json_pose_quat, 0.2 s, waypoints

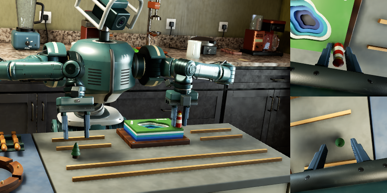R 481 -217 77, 32 1 -95, 3 -100 0, 56. L 405 188 74, 0 0 -100, 5 100 0, 32. Base. Camera 1707 -528 537, -89 39 -25, 38 92 8
{"right": {"position": [0.481, -0.217, 0.077], "rotation": [0.001, -0.986, -0.015, -0.163], "gripper": 0.056}, "left": {"position": [0.405, 0.188, 0.074], "rotation": [0.000, -0.025, -1.000, -0.001], "gripper": 0.032}, "base": [0.000, 0.000, 0.000]}

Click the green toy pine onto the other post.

{"right": {"rotation": [0.002, -0.987, -0.017, -0.161]}, "left": {"position": [0.404, 0.187, 0.074], "rotation": [0.001, 0.206, -0.979, -0.001]}, "base": [0.001, 0.000, 0.001]}
